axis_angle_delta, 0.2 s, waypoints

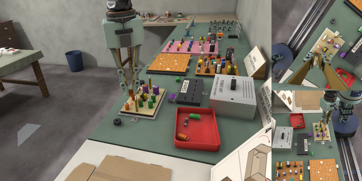R 578 -411 85, 1 -1 -100, 45 -89 1, 14. Camera -7 -659 417, 82 32 -48, 32 -94 -9

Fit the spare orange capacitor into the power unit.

position: -0.4 0.5 -1.8; rotation: 0.81 0.57 -0.13 0.7; gripper: 0.7
